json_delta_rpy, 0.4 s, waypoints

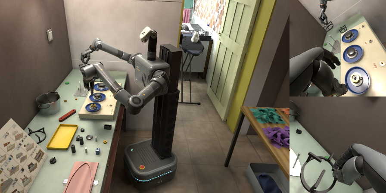R 416 -608 1022, 11 -2 -99, 97 -22 11, 0, tips 16 39 122, 24 54 125, 6 54 124, -14 43 56. L 507 -16 1037, -1 -2 -100, 7 100 -2, 55, tips 17 -11 123, 27 -82 125, 6 -82 125, -13 -40 67. Base. Camera 770 1312 1762, -40 -77 -50, -90 44 4

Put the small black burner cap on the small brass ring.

{"right": {"position": {"x": 8.4, "y": 93.6, "z": 6.0}, "rotation": {"roll": 0.7, "pitch": 0.2, "yaw": 25.3}, "thumb": {"thumb_x": 10.5, "thumb_y": 45.0, "thumb_z": -30.5}, "index": {"index_x": -2.0, "index_y": -29.6, "index_z": -16.6}, "middle": {"middle_x": 0.0, "middle_y": -22.5, "middle_z": -15.5}, "ring": {"ring_x": 0.1, "ring_y": 0.1, "ring_z": 0.0}}, "left": {"position": {"x": 64.2, "y": 134.8, "z": -15.2}, "rotation": {"roll": 0.2, "pitch": 0.6, "yaw": -2.8}, "thumb": {"thumb_x": 0.1, "thumb_y": 0.0, "thumb_z": 0.0}, "index": {"index_x": 0.1, "index_y": -0.2, "index_z": 0.0}, "ring": {"ring_x": -0.1, "ring_y": -0.1, "ring_z": -0.7}}}
